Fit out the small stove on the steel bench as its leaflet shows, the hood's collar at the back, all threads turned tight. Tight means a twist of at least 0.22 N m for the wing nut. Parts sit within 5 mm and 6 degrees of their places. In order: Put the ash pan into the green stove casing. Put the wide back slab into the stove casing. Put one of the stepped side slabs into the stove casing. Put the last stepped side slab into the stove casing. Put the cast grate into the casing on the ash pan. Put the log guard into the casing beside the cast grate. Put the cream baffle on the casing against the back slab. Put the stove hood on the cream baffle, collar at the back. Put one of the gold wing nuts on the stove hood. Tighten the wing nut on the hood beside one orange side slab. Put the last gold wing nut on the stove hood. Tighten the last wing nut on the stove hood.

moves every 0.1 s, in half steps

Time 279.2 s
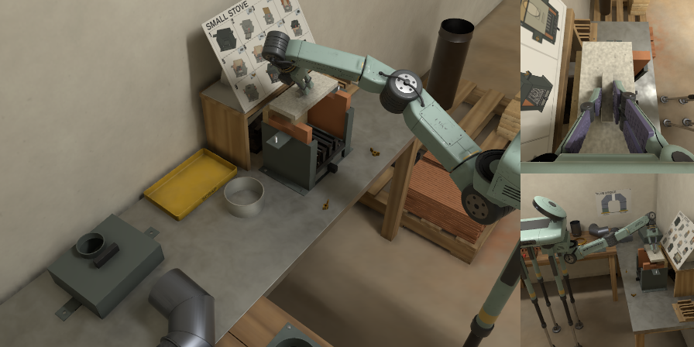C545 R528738587536583542576500435018e589709534

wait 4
R500496497
hold
hold
hold
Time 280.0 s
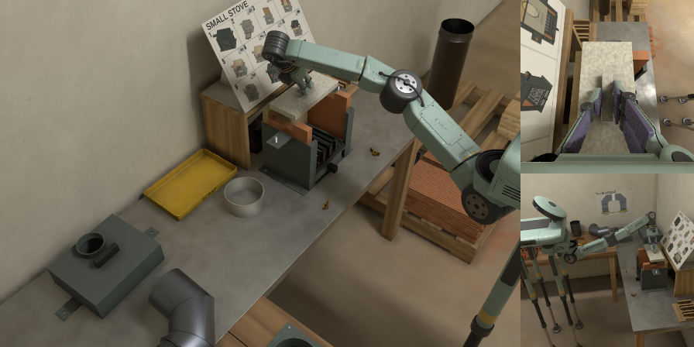C545 R528738587536583542576500435018e589709534

R502504499502500499500
R500512497
R500520497
R499522498
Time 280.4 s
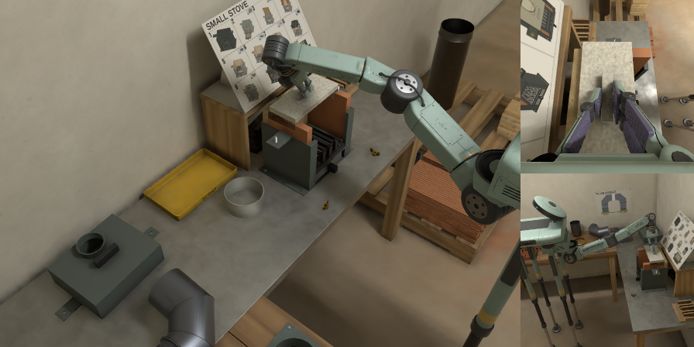C545 R528741586537583543576500435018e590710535

R500524500
R502526499
R502524499
R499518498
